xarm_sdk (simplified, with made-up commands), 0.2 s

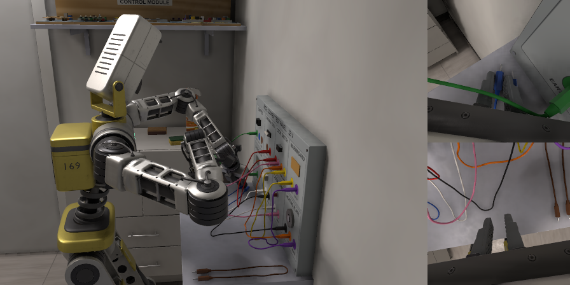R 325 -159 133, 21 -2 -98, -12 -99 0, 20. L 539 191 18, 46 34 -82, 60 -80 0, 16. Base. Camera 90 -1164 685, 22 92 -32, 97 -23 1
right.set_servo_cartesian([324.6, -159.4, 133.5, -179.8, -12.3, -6.8])
right.set_gripper_position(157)
left.set_servo_cartesian([538.6, 191.5, 17.8, -180.0, -35.1, 36.6])
left.set_gripper_position(127)
base.move(0.0, 0.0, 0.0)

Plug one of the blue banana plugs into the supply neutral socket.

right.set_servo_cartesian([324.4, -159.6, 133.2, -179.8, -12.3, -6.7])
left.set_servo_cartesian([538.4, 190.8, 14.2, -180.0, -35.1, 36.6])
base.move(-0.2, -0.1, 0.0)
